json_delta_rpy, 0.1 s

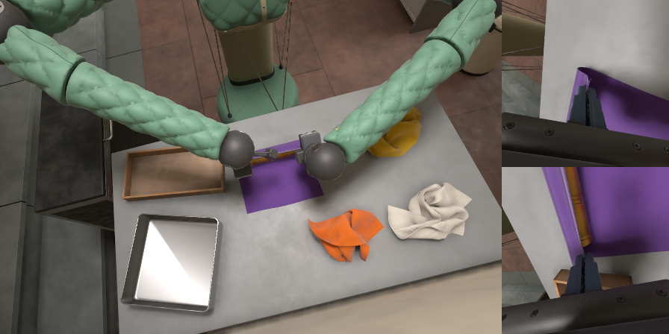R 706 -144 66, -26 0 -97, 97 1 -26, 2. L 710 47 62, -56 0 -83, 83 1 -56, 2. Base. Camera 1028 -109 830, -36 -2 -93, 21 97 -10

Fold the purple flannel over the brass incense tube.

{"right": {"position": {"x": 1.6, "y": -0.4, "z": -1.6}, "rotation": {"roll": 0.0, "pitch": -0.7, "yaw": 0.0}, "grip": 0.03}, "left": {"position": {"x": 0.6, "y": -0.9, "z": -1.9}, "rotation": {"roll": 0.0, "pitch": 0.4, "yaw": 0.0}, "grip": 0.04}}
